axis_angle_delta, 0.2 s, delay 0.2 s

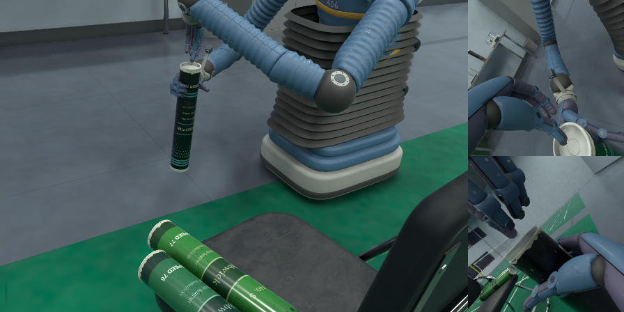R 691 -11 499, 17 98 1, 98 -17 4, 61, tips 10 7 145, 22 84 141, 7 80 142, -10 86 138. L 678 -58 594, 3 -14 -99, 57 81 -10, 31, tips 15 -18 144, 23 -64 142, 6 -64 142, -10 -64 137. Camera 1385 1251 1080, -49 -71 -50, -84 53 7

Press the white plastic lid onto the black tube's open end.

right position: 0.0 0.0 0.0; rotation: -0.99 -0.15 -0.06 0.1; gripper: 4.6; thumb: 0.2 1.9 0.1; index: -0.1 -1.7 -0.2; middle: -0.1 -0.4 -0.1; ring: 0.0 -0.4 0.0
left position: 0.0 0.0 0.2; rotation: 0.31 0.93 0.20 0.1; gripper: 3.0; thumb: 0.0 0.0 0.0; index: 0.0 0.0 0.0; middle: 0.0 0.0 0.0; ring: 0.0 0.0 0.0
